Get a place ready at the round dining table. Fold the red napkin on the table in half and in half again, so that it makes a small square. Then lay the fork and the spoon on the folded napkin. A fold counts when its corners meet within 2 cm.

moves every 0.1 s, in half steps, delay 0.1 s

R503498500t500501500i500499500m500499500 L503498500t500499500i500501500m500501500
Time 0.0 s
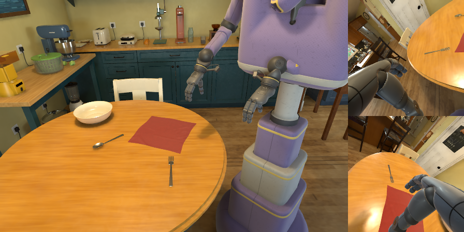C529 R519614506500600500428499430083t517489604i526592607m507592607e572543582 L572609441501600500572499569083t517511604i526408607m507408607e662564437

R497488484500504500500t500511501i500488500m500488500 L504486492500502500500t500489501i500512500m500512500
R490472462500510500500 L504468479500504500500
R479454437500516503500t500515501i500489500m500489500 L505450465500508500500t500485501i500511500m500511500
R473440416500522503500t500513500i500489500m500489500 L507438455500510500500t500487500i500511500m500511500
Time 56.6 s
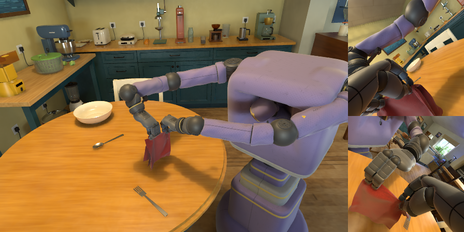C529 R468629440499600500575501434000t517532606i526543606m507543606e491596511 L483633456460585535564553444000t516467606i526456607m507456607e583605404

R513514487 L518516493499502498500
R524534475 L528532480497502497500
R533540468 L537538470497500497500
R538534464 L540534467496500495500
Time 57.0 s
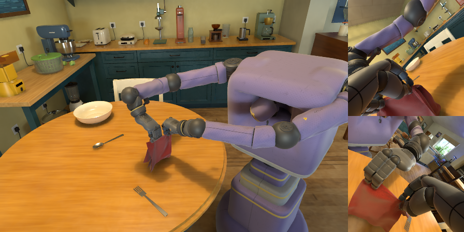C529 R471634437499600500575501434000t517533606i526543606m507543606e491599510 L486638453461586534564552443000t516467606i526456607m507456607e586608398

R543528457 L545526460496500495500
R547524454 L548520458495502494500
R549522452 L549518455495502494500e530496445
R547522454 L549516455495500494500
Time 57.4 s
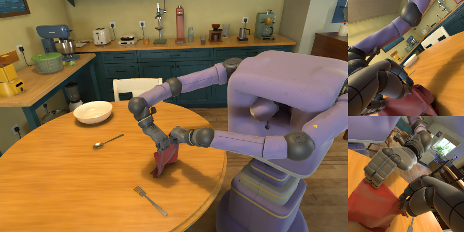C529 R480641428499600500575501434000t517533606i526543606m507543606e493603506 L495644444464588531566548441000t516467606i526456607m507456607e592608386

R546526452 L547518456492500491500
R544528453 L545522458490500488500
R541528459e511510466 L541524461489500486500
R535524467 L533520468490500488500
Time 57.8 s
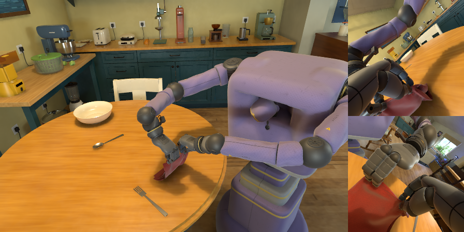C529 R489647419499600500575501434000t517533606i526543606m507543606e495607499 L504649434470592526569539439000t516466606i526456607m507456607e598605377

R522512479 L520510481
L511502494
hold
hold
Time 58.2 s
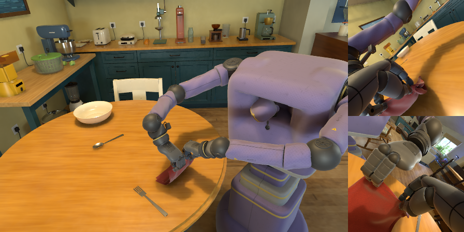C529 R492650415499600500575501434000t517533606i526543606m507543606e495607497 L507651431474594523570534438000t516466606i526456607m507456607e599605376

hold
R516514485 L515512487492500494500
R530530470 L530528473487500487500
R536538462 L536534465486500486500
R536536462 L535536464486500486500e508490488
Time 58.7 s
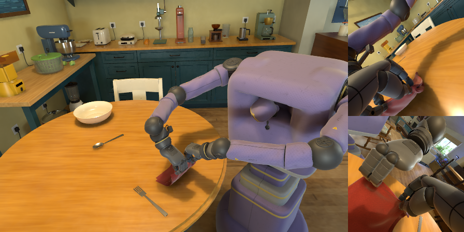C529 R496654411499600500575501434000t517533606i526543606m507543606e498610493 L511655427480597517572526436000t516466606i526456607m507456607e601603373

R535536464 L535534467486500486500
R533536468 L533534468487500485500
R533534471 L531532472487500485500
R530530473 L530532473486500486500
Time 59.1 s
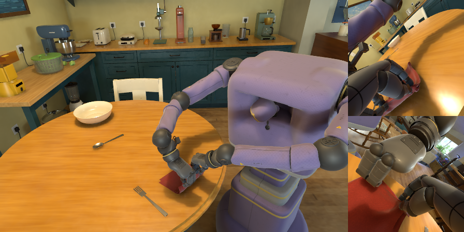C529 R503663403499600500575501434000t517533606i526543606m507543606e502614486 L518664419491599508574512434000t516466606i526456607m507456607e602601371

R528526474 L527524476488500489500
R525518477 L524518478491500489500
R514508486 L515508487
hold
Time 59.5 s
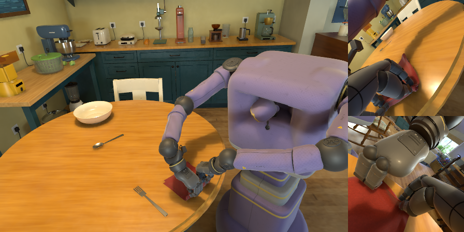C529 R508668398499600500575501434000t517533606i526543606m507543606e505616481 L523669414500600500575500433000t516466606i526456607m507456607e603601370

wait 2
R503498500t504532483i500481487m500490494 Lt505468482i500520486m500511493
Rt502515493i500495495m500501498 L503498500t503485493i500506495m500500498
Rt500494499i500512500m500513500 Lt501507499i500489499m500488500
Rt500485500i500518500m500517500 Lt501516500i500483500m500484500
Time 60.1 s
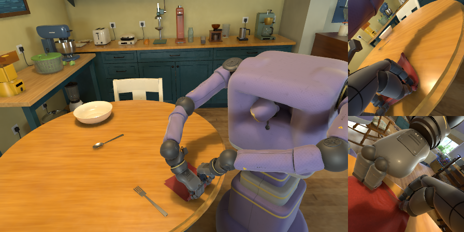C529 R509669397499600500575501434000t517533605i526545606m507545606e505617481 L523669414500600500574500433000t516466605i526454606m507454606e603601370

Rt500482501i500518501m500518501 Lt501519500i500482500m500483500
Rt499488501i500510501m500510501 Lt500513500i500490500m500490500
Rt500496500i500503500m500503500 Lt500505500i500497500m500497500
hold
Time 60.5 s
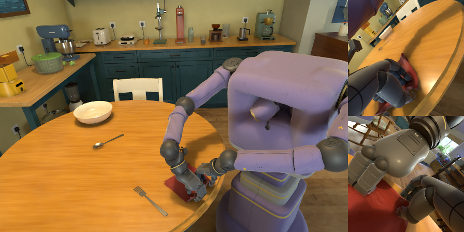C529 R508669397499600500575501434029t517518606i526563607m507563607e506617481 L523669414500600500575500433029t517482605i526437606m507437606e603601370

R503496503
Lt500499500
R504494499 L504494499
R509490495 L509490495
R511484491 L512486493
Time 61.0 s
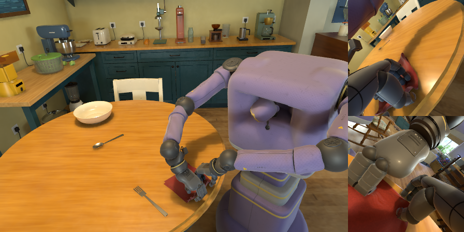C529 R509668397499600500575501434028t517518605i526562606m507562606e506616481 L524669413500600500575500433028t517482605i526438606m507438606e604600370

R511480494 L512480493
R509470495 L508470494e504478492
R507458496e493476495 L507456496
R506450498 L506450498
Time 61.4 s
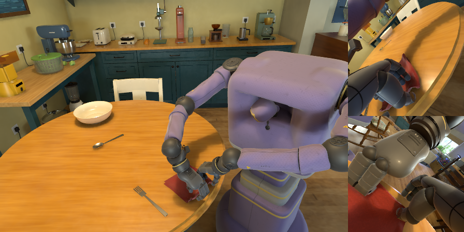C529 R511663395499600500575501434028t517518605i526562606m507562606e505613480 L525664412500600500574500433028t517482605i526438606m507438606e605595367

R504450499 L506450498
R504462499 L506464498
R503480500 L503480500
hold
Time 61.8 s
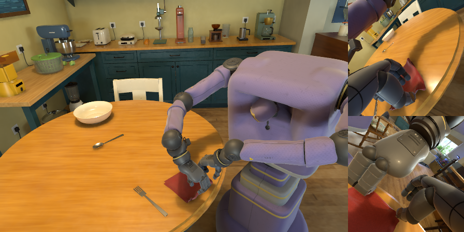C529 R511655395499600500575501434028t517518605i526562606m507562606e503610480 L526656411500600500575500433028t517482605i526438606m507438606e607591366

hold
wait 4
L503498503
hold
hold
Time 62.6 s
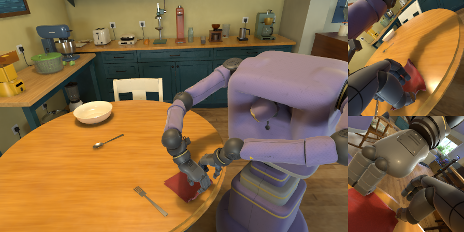C529 R511655395499600500575501434028t517518605i526562606m507562606e503610480 L526655411500600500575500433028t517482605i526438606m507438606e607591366

hold
R486498511500512503500t500490500i500510500m500510500 L524476488500494500500
R471502521500524503500 L547452475499486498500
R459506529501532504500 L567436466500480500500
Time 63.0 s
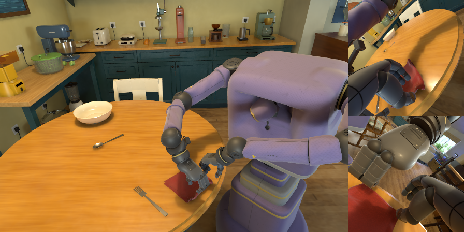C529 R508655397498600500569501428041t517512605i526569606m507569606e501610484 L530651409500600500578500437028t517482605i526438606m507438606e611587362

R454510530501536504500 L581436460500478500500e581438454
R456514528500534503500 L590442455500474500500e592438458
R461518524500530503500 L594448457500472500500
R464522522500528503500 L592454458502472499500
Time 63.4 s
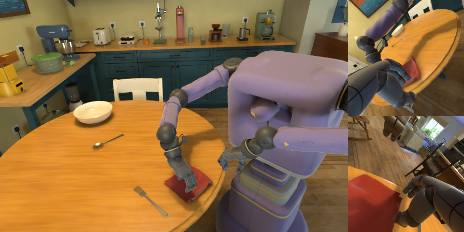C529 R498659402496600501549503413048t517509605i526572606m507572606e498611493 L549639399499600499588500453028t517482605i526438606m507438606e631574353

R467522522500526503500 L588458459500472497500
R471522521500524503500 L571466467499478498500
R479516515500518503500 L553474477500484500500e560486495
R486508509500510503500 L530484489
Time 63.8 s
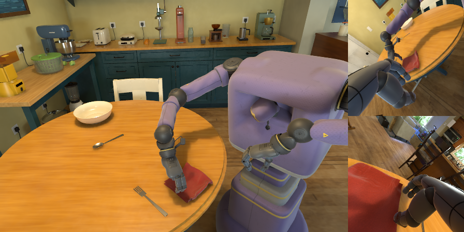C529 R491664406494600502533503406048t517509605i526572606m507572606e497613499 L564631392500600500595500468028t517482605i526438606m507438606e650569350

hold
hold
hold
R504496502 L501498502
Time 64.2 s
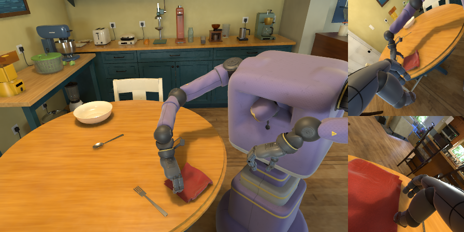C529 R490664406494600502532504405048t517509605i526572606m507572606e497613499 L565631392500600500595500469028t517482605i526438606m507438606e651569350

hold
R503508503 L501498502500498500500
R503528503
R505532503
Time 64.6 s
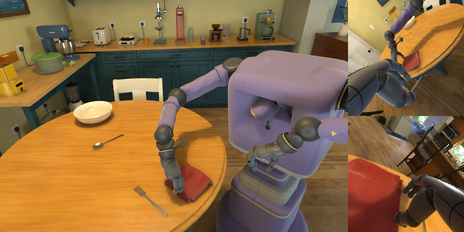C529 R491667407494600502532504405048t517509605i526572606m507572606e497614499 L565631392500600500595500470028t517482605i526438606m507438606e651569350

R504518502
R501506502
R501502502
hold
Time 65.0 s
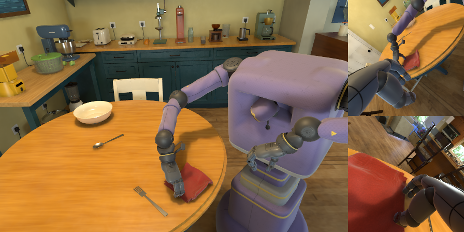C529 R491670407494600501532503405048t517509605i526572606m507572606e498616499 L565631392500600500595500470028t517482605i526438606m507438606e651569350

hold
hold
R501500502
R501502502
hold
hold
Ri500501501
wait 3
R500502503500500500500
R500502503499500498500
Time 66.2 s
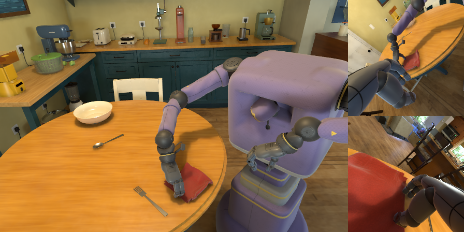C529 R491670407494600501532503405047t517508605i526571606m507571606e498616499 L565631392500600500595500470028t517482605i526438606m507438606e651569350

hold
hold
R503500503
Ri500502501
